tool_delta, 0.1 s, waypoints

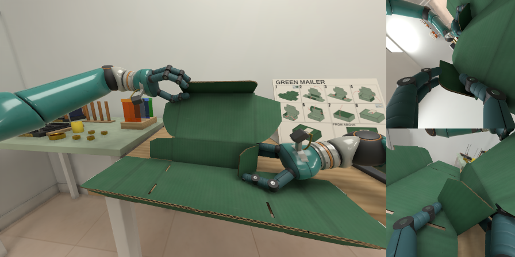R 132 184 287, -93 31 18, 5 -36 93, 47, tips 0 -26 144, 12 45 147, -12 32 147. L -26 -9 393, 98 14 -16, 1 71 71, 33, tips 0 25 145, 12 -24 146, -12 -27 147. Base. Head 7 16. Camera 987, 0 27 96, 100 0 0

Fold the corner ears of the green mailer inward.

R485493505501497496485t500497501i500484499m500495499 L503511499501501514501t500501500i500501500m500500500 B500500500 E499499
